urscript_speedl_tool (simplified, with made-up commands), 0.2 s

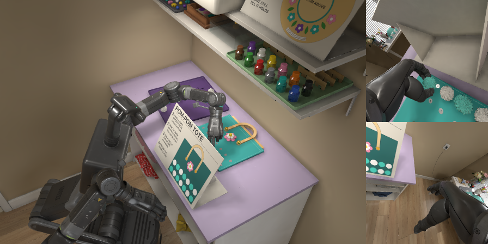R -155 1017 619, 0 100 0, 100 0 -6, 96, tips 15 -12 123, 21 106 124, 4 106 125, -13 107 122, -28 104 102. L 114 1169 1103, 0 100 0, 10 0 99, 28, tips 15 -26 124, 24 -68 125, 6 -70 125, -10 -43 56, -22 -42 51. Base. Camera 2060, -2 68 73, 100 3 0

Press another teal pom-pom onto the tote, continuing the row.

right: speedl(in_tool([-0.001, -0.003, -0.001, 0.00, 0.00, 0.00]), a=5)
right: rq_move(0)
right: set_thumb([0.000, 0.000, 0.000])
right: set_index([0.000, 0.000, 0.000])
right: set_middle([0.000, 0.000, 0.000])
right: set_ring([0.000, 0.000, 0.000])
right: set_little([0.000, 0.000, 0.000])
left: speedl(in_tool([-0.009, -0.021, -0.004, 0.00, 0.00, 0.03]), a=5)
left: rq_move(220)
left: set_thumb([0.000, 0.007, 0.005])
left: set_index([0.000, 0.000, 0.000])
left: set_middle([0.000, 0.000, 0.000])
left: set_ring([0.000, 0.000, 0.000])
left: set_little([0.000, 0.000, 0.000])
set_base([0.000, 0.000, 0.00])
